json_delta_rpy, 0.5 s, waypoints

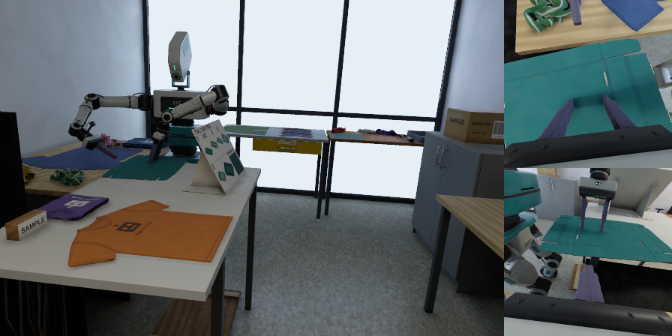R 406 -278 23, 0 85 -53, 100 -1 -1, 0. L 406 -53 18, 0 -34 -94, -100 -1 0, 70. Base. Camera 2278 708 480, -96 -11 -24, -12 99 4

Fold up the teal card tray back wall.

{"right": {"position": {"x": 0.6, "y": 2.8, "z": -19.6}, "rotation": {"roll": 1.7, "pitch": -0.2, "yaw": 0.1}}, "left": {"position": {"x": -9.0, "y": -8.1, "z": -3.0}, "rotation": {"roll": -0.8, "pitch": 0.2, "yaw": 0.3}, "grip": 0.54}}
